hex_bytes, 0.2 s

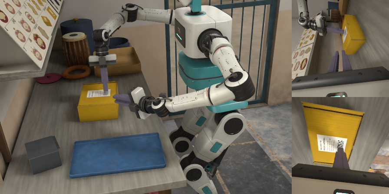R -242 694 1456, 1 97 -26, 100 1 7, 0. L -166 651 1259, -71 17 68, 24 97 2, 12. Base. Camera 803, -3 46 89, 100 6 0

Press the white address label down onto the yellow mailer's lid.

7FE7FB7FC800800800FFE800800800800800800E78800800800
